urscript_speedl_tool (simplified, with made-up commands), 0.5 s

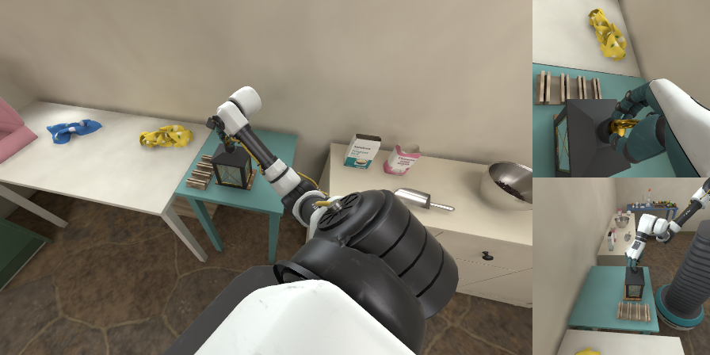R -140 494 562, 0 100 0, -67 0 75, 17, tips 14 31 123, 24 62 125, 5 64 124, -10 40 62, -21 39 56. Base. Head -47 51. Camera 719, 0 78 62, 100 0 0

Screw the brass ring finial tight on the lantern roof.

speedl(in_tool([0.002, 0.002, 0.000, 0.00, 0.00, 1.93]), a=5)
rq_move(247)
set_thumb([-0.003, -0.035, 0.018])
set_index([0.002, 0.016, 0.007])
set_middle([0.001, 0.014, 0.007])
set_ring([0.000, 0.001, -0.005])
set_little([0.000, 0.002, -0.007])
set_base([0.000, 0.000, 0.000])
set_head([0.00, 0.00])
